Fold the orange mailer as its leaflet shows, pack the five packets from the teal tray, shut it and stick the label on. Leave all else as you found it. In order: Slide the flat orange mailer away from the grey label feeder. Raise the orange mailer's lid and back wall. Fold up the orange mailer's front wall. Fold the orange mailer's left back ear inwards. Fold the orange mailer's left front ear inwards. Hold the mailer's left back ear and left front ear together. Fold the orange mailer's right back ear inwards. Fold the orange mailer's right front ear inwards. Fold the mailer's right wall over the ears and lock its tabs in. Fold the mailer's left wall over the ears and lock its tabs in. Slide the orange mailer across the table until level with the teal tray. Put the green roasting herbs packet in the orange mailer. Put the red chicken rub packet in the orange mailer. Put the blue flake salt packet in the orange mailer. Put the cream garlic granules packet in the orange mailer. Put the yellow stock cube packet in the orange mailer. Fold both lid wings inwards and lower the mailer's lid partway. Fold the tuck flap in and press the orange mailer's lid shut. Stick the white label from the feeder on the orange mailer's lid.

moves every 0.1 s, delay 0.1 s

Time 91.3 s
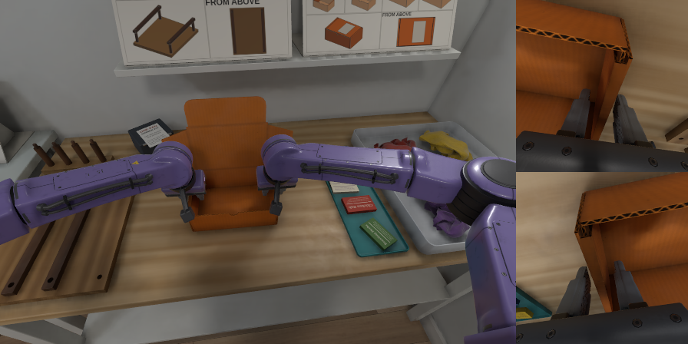C546 R511629361496593537401500489034e590568307 L456630356497592538400500491034e393566282 E493546

R546459486491490496540e535484478 L462460479493512503500
R557471488488487496540e539493474 L455469481491516503500
R562481486488486496540e540499471 L457473483490518503509
R565493482488487496500e540504468 L467477485489520504500
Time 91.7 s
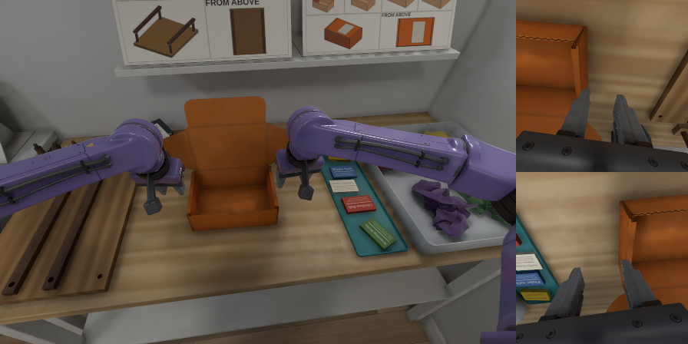C546 R525614355496596529402502479067e601562301 L445615349499595533400497503034e384561273 E493546

R565505478489488496500e539507465 L478481488489520504500
R565513476490490497500e537512463 L487484491489520504500
R564518475490490497500 L491486492490520504500
R564519475491490497500 L494487493490520504500
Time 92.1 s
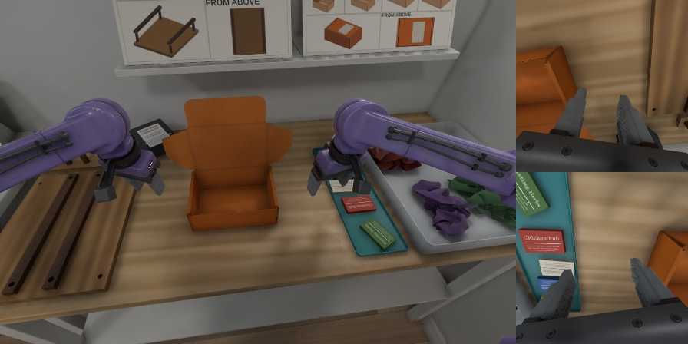C546 R546614349496599516407502464076e615565289 L436608344501598521404495526043e381559269 E493546

R564519474491490496500 L496489493490519504500e507495507
R564519474491490496500 L498492495493513503500e506499507
R560518476491491497500 L499496498496507502500
R543513482493493498500
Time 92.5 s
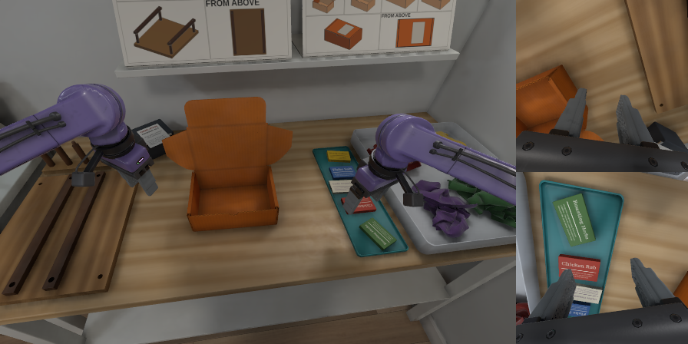C546 R570621339498600505412501452076e627570272 L434604342500600510412495548043e383558271 E493546

R523507490
hold
hold
L500500500
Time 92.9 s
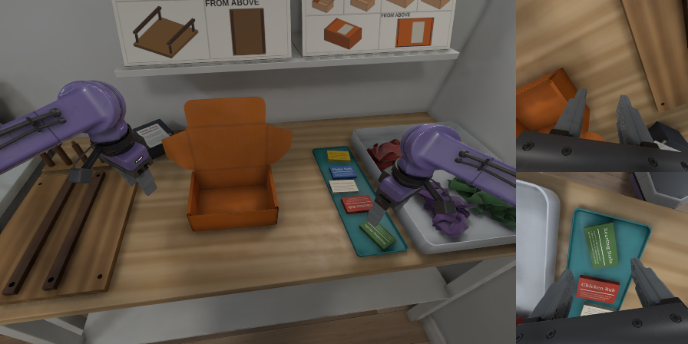C546 R578624336499600500414500448076e628570268 L434604342499600509413495549043e383558271 E493546

hold
hold
hold
R500499499 L500499498
